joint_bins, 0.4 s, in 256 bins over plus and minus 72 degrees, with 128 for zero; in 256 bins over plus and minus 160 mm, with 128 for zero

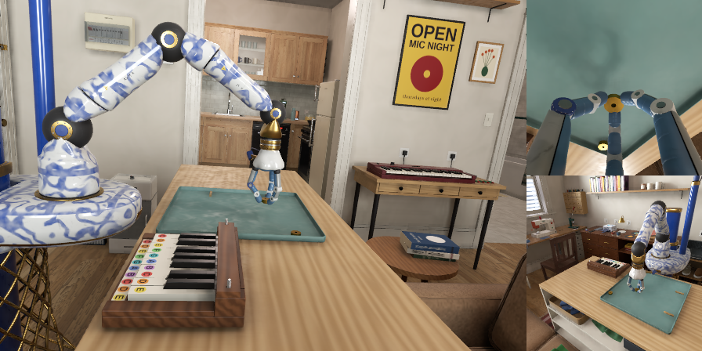R joints -6 40 -2 85 2 54 1, 589 42 921, 1 0 -100, 100 4 1, 20, tips 0 -19 146, 16 9 146, -15 9 146. Torso joints 528. Base. Camera 431 -933 1209, 14 97 -22, 99 -13 8

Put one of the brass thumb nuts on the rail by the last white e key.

128 126 128 127 128 131 128 10 128 128 128 128 128 128 128 128 128 128 128 128 128
